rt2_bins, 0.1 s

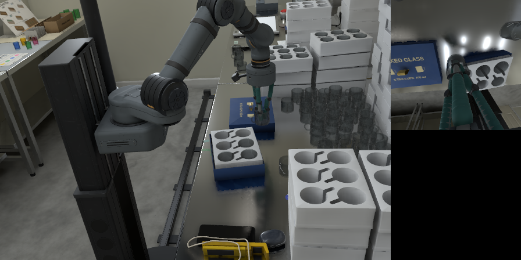R 476 201 111, 0 -1 -100, 61 -79 1, 19. Base. Camera 376 -1042 796, -11 86 -50, 99 6 -11

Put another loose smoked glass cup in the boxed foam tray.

0 115 122 127 119 128 125 210 128 128 128
